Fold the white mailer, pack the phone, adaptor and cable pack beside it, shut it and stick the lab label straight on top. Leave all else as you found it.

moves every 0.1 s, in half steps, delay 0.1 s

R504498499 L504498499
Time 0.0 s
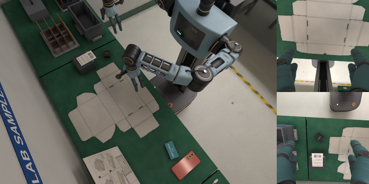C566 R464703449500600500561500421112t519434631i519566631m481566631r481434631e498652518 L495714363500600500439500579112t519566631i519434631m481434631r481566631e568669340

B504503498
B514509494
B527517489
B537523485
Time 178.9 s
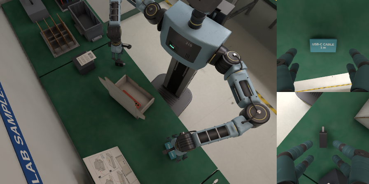C566 R471749424501600500483500401041t519472631i519528631m481529631r481471631e476678498 L555750277500600500464500593108t519563631i519438631m481438631r481562631e625681303

hold
hold
hold
hold
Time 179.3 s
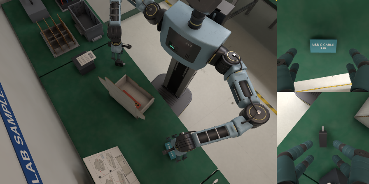C566 R471749424500600500482500402041t519472631i519528631m481529631r481471631e477677499 L554751277500600500464500593108t519563631i519438631m481438631r481562631e625681303

R502536500
R502568500
R502586502
R502580502
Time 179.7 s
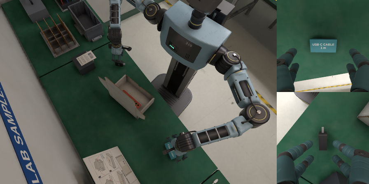C566 R471755424500600500482500402041t519472631i519528631m481529631r481471631e476678498 L554751277500600500464500593108t519563631i519438631m481438631r481562631e625681303

R502566502
R502550502
R502530502
R502514502
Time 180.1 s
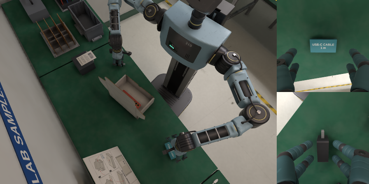C566 R471766424500600500482500402041t519472631i519528631m481529631r481471631e473682495 L554751277500600500464500593108t519563631i519438631m481438631r481562631e625681303

hold
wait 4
R500500502
R501500504
hold
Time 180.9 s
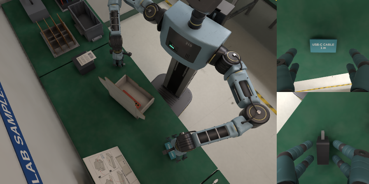C566 R471768424500600500482500402041t519472631i519528631m481529631r481471631e472682495 L554751277500600500464500593108t519563631i519438631m481438631r481562631e625681303

hold
hold
Rt500506500i500495500m500494500r500506500
Rt500512500i500488500m500488500r500512500
Rt500512500m500488500r500512500
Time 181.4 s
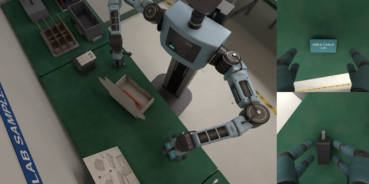C566 R471768424500600500482500402036t519475631i519526631m481526631r481474631e473682495 L554751277500600500464500593108t519563631i519438631m481438631r481562631e625681303

Rt500503499i500495499m500495499r500505499
Rt500511496i500482493m500482493r500518493
Rt500521490i500468483m500468483r500531483
Rt500528485i500460474m500460474r500540474
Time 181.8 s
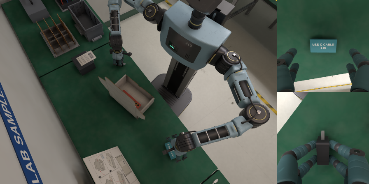C566 R471768424500600500482500402019t519483630i519518630m481518630r481483630e473682495 L554751277500600500464500593108t519563631i519438631m481438631r481562631e625681303

Rm500460474r500539474
R502496500m500460473
R502484500i500461474
R500466500502500498500
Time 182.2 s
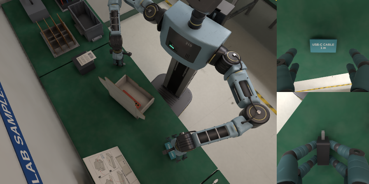C566 R471767424500600500482500402017t519484629i519517630m481517630r481484630e473682495 L554751277500600500464500593108t519563631i519438631m481438631r481562631e625681303

R498432500509500486500
R500402498516504472500
R505384487516516472500
R514386470516534482500
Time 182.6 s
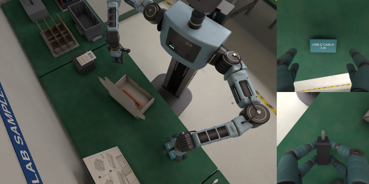C566 R471756424509599505481507402017t519484629i519517630m481517630r481484630e473681495 L554751277500600500464500593108t519563631i519438631m481438631r481562631e625681303

R523412450516558496500
R530442436514578509500
R534470425512590516500
R536486422509596521500e454542416
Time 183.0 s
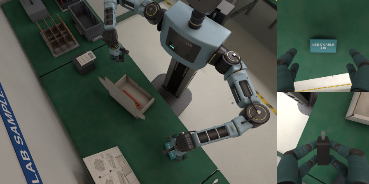C566 R474742416513599509450515415017t519484629i519517630m481517630r481484630e468685489 L554751277500600500464500593108t519563631i519438631m481438631r481562631e625681303

R537494420504598519500e460536413
R538496422499598521500
R538498422492600520500
R538498422490600519500
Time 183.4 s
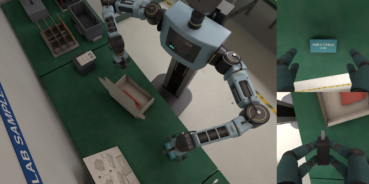C566 R480741402506600507411508455017t519484629i519517630m481517630r481484630e461691475 L554751277500600500464500593108t519563631i519438631m481438631r481562631e625681303

R538498422491600512500
R536498422494600508500
R535500420495600505500
R535500420497598503500
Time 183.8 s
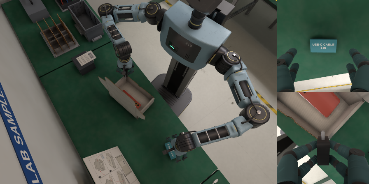C566 R486741389500600501401500510017t519484629i519517630m481517630r481484630e458697461 L554751277500600500464500593108t519563631i519438631m481438631r481562631e625681303

R534506425498596500500e503518407
R532510431498588500500
R522510454498562500500
R513504476498534500500
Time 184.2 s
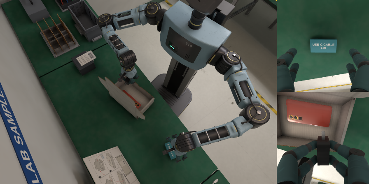C566 R491742376500600501419499559017t519484629i519517630m481517630r481484630e458700445 L554751277500600500464500593108t519563631i519438631m481438631r481562631e625681303

hold
hold
R500500502
hold
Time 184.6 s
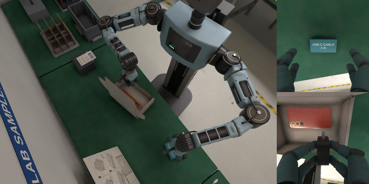C566 R492743374500600500426500567017t519484629i519517630m481517630r481484630e458701442 L554751277500600500464500593108t519563631i519438631m481438631r481562631e625681303

Rt500525487i500460473
R500504502
R500534502
R500566502
R498584502
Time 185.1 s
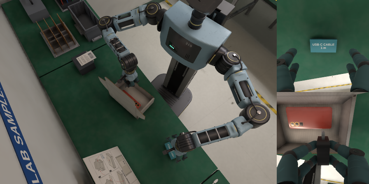C566 R492746374500600500426500567017t519484629i519517630m481517630r481484630e459702442 L554751277500600500464500593108t519563631i519438631m481438631r481562631e625681303

R499586504
R501578504
R501568504
R503554503
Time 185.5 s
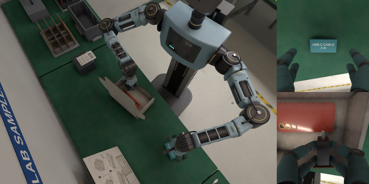C566 R492760374500600501426500567017t519484629i519517630m481517630r481484630e460707444 L554751277500600500464500593108t519563631i519438631m481438631r481562631e625681303

R500540502
R501524504
R500510502
hold
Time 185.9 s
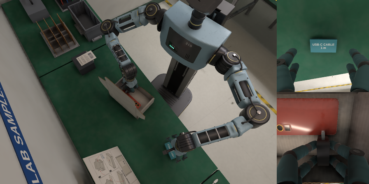C566 R492766374500600501426500567017t519484629i519517630m481517630r481484630e461710444 L554751277500600500464500593108t519563631i519438631m481438631r481562631e625681303

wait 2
Rt500513495i500477489m500477489r500522490
Rt500499500i500499500m500499500r500499500
Rt500498500i500502500m500502500r500498500
Rt500497500i500504500m500504500r500496500
Rt500498500
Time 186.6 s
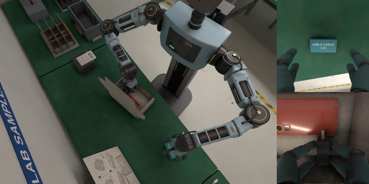C566 R492767374500600500426500567022t519481630i519520630m481519631r481481630e461710444 L554751277500600500464500593108t519563631i519438631m481438631r481562631e625681303

hold
Rt500498500m500502500r500498500
Rt500497500i500502500m500502500r500498500
R500498502t500497501i500502501m500502501r500497501
R500494502i500502501
R500476502t500498501m500502500
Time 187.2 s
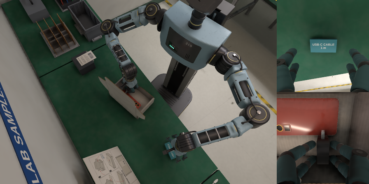C566 R492767374500600500426500567029t519477630i519523630m481523631r481478630e461710444 L554751277500600500464500593108t519563631i519438631m481438631r481562631e625681303

R500450502i500501500m500501500
R499418504500496500500
R495390507500486500500e485456495
R484386518498460502500e482446510
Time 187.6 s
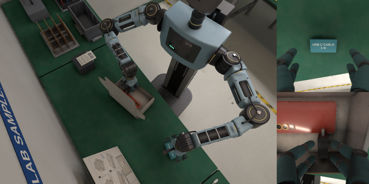C566 R492760374500600500425500566032t519476631i519524631m481524631r481476631e460708444 L554751277500600500464500593108t519563631i519438631m481438631r481562631e625681303

R467406534495424505500
R454432550493394506500
R445452558494376508500
R442462560494370508500 L499518504
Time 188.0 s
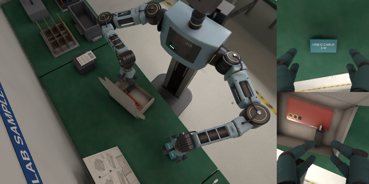C566 R487744378498600497407500537033t519476631i519524631m481524631r481476631e458700450 L555751277500600500464500593108t519563631i519438631m481438631r481562631e625680303

R442466560494368508500 L499556504
R442468560492368508500 L498588502
R442468558492368508500 L500602502
R442468558492368508500 L502594502
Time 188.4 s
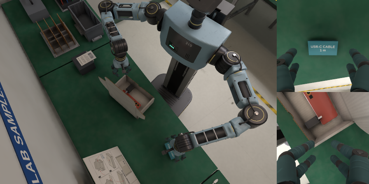C566 R477737388498600491407495463033t519476631i519524631m481524631r481476631e458693467 L554758277500600500464500593108t519563631i519438631m481438631r481562631e623683303

R442468558492368508500 L503576503
R442468560492366508500 L503552503
R442468560492366510500
R442468558492366510500 L500512502
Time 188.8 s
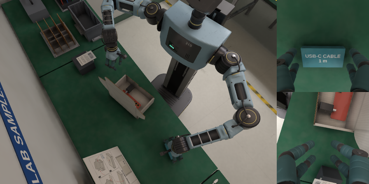C566 R468732398503599486458488410033t519476631i519524631m481524631r481476631e464687482 L554771277501600501464500593108t519563631i519438631m481438631r481562631e620688303

R442468558492368510500
R441468557492368508500
R443468556492368508500
R453474548494390508500 L502498500
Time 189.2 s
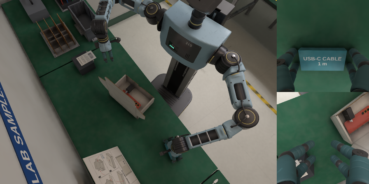C566 R458727407509598485532483407033t519476631i519524631m481524631r481476631e469682490 L554773278500600500464500593108t519563631i519438631m481438631r481562631e620689303

R472484531497430505500
hold
hold
hold
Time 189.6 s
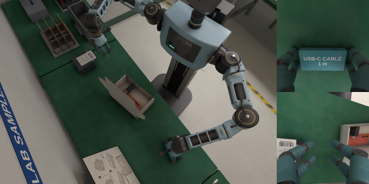C566 R452724413513598488572482433033t519476631i519524631m481524631r481476631e470681491 L554773277500600500464500593108t519563631i519438631m481438631r481562631e620689303

hold
Lt500494500i500506500m500507500r500493500
Lt500488500i500512500m500513500r500487500
Lt500488500
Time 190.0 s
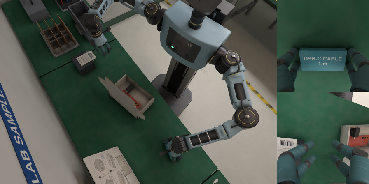C566 R452724413513598488573482434033t519476631i519524631m481524631r481476631e470681491 L554773277500600500464500593102t519559631i519441631m481441631r481559631e620689303

Lt500493501i500513502m500513502r500487502
Lt500481501i500532500m500532500r500468500
Lt500468499i500551493m500551493r500450493
Lt500467498i500551492m500551492r500449492
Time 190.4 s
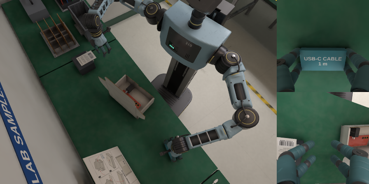C566 R452724413513598488573482434033t519476631i519524631m481524631r481476631e470681491 L554773277500600500464500593088t519552631i519448632m481448631r481552631e620689303

Lt500469498i500549492m500549492r500451492
L502498502t500472499i500545494m500546494r500454494
L502484502t500474500i500542495m500543495r500457495
L502466502t500476500i500540496m500540496r500460496
L500430502i500538497m500538497r500462497
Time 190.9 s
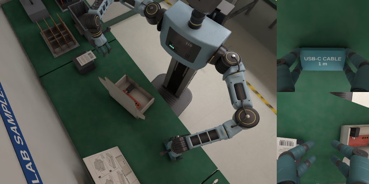C566 R452724413513598488573482434033t519476631i519524631m481524631r481476631e470681491 L554772277500600500464500593086t519551631i519449632m481449632r481551632e620688303

L500398502t500477500
L499378506500498500500t500478500i500537497m500537497r500463497
L500374516e522454505
L494392546500494500500
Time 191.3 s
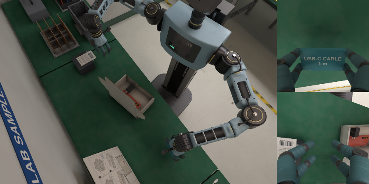C566 R452724413513598488573482434033t519476631i519524631m481524631r481476631e470681491 L554756278500600500463500593086t519551631i519449632m481449632r481551632e624684303

L488418581500490500500
L484450608502484500500i500536498m500536498r500464498
L481476625502482500500
L479490632502482500500
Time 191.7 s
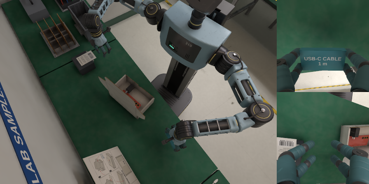C566 R452724413513598488573482434033t519476631i519524631m481524631r481476631e470682491 L552743291499600499458500591086t519551631i519449632m481449632r481551632e627678304

L477498634502482500500
L475500633502482500500
L469500632502480500500i500537497m500537497r500463497e445490492
L455500627502480500500e421486494
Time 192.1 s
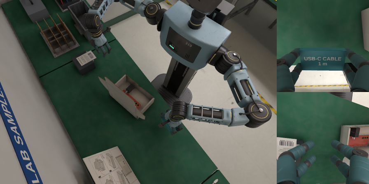C566 R452724413513598488573482434033t519476631i519524631m481524631r481476631e470682491 L547742312500600499449501586086t519551631i519448632m481448632r481551632e624678303

L439500621502480500500e403486496
L424500610502482500500e384488504
L413500604502482500500e376492512
L408498599502482502500e370494524
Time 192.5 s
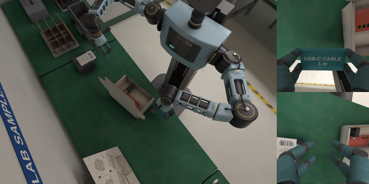C566 R452724413513598488573483434033t519476631i519524631m481524631r481476631e470681491 L537743331500600499439501579086t519551631i519448632m481448632r481551632e609675303

L405498598502482502500
L405498596502482502500
L404502594500482502500
L411512588500482502500
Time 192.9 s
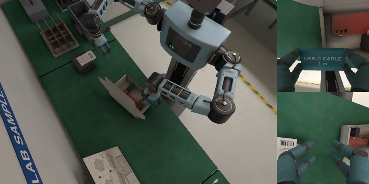C566 R451724413513598488573483434033t519476631i519524631m481524631r481476631e470681491 L521742347501600499431501573086t519551631i519448632m481448632r481551632e588674307

L422522579501484504500
L449520555
L474514531
hold
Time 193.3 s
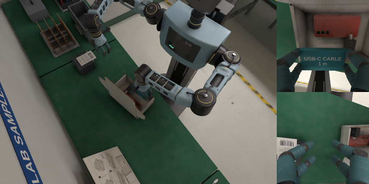C566 R451724414513598488573482434033t519476631i519524631m481524631r481476631e470681491 L509745359501600500426501567086t519551631i519448632m481448632r481551632e572677316

R504498499
hold
hold
L502532500
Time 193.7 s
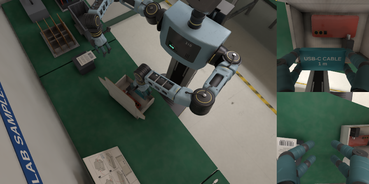C566 R452724413513598488573482434033t519476631i519524631m481524631r481476631e470681491 L508746359500600500426500567086t519551631i519448632m481448632r481551632e571677317

L504566499
L504590499
L504594499
L502588502
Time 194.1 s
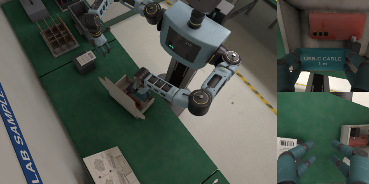C566 R451724413513598488573482434033t519476631i519524631m481524631r481476631e470681491 L508756359500600500426500567086t519551631i519448632m481448632r481551632e570681317

L504580501
L504566501
L502548502
L502528500
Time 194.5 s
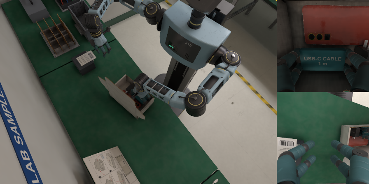C566 R451724413513598488573482434033t519476631i519524631m481524631r481476631e470681491 L508769359500600500426500567086t519551631i519448632m481448632r481551632e568688318

L502512500
hold
hold
hold
R515506484499470504500 Lt500489501i500519501m500519501r500482501
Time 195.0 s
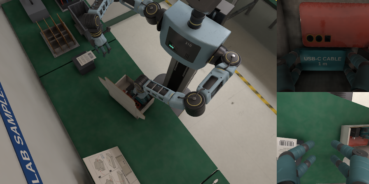C566 R451724413513598488573482434033t519476631i519524631m481524631r481476631e470681491 L508772359500600500426500567086t519551631i519448632m481448632r481551632e568690319

R525514468498442511500 Lt500501500i500501500m500501500r500501500
R534520453497420513500 L502496500t500502500i500498500m500498500r500502500
R537522448497412515500 L502488500t500503500i500496500m500496500r500503500
R537524448497410515500e470522447 L502462502t500505500i500495500m500495500r500504500
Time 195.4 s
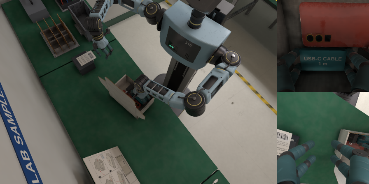C566 R454726409512599491588485455033t519476631i519524631m481524631r481476631e467684487 L508772359500600500426500567091t519554631i519446631m481446631r481554631e568690319

R539524448497410515500e471518447 L504436501t500505500i500495500m500495500r500504500
R539522448499410513500 L502416502t500503500i500498500m500498500e505454493
R540522450501410512500 L502408500r500501500
R539522448501410512500 L502404500t500499500
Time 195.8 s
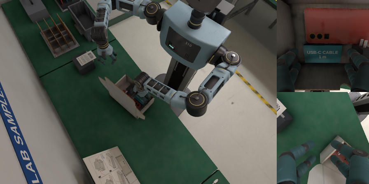C566 R460730401508600495600493505033t519476631i519524631m481524631r481476631e462687479 L508764359499600500426500567102t519559631i519441631m481441631r481558631e569686318

R537524448500410510500 L506408499500494498500
R537524448502410510500 L513428487500470498500
R536522453502416510500 L523450474500442498500
R527514467502440508500 L530468462500422500500
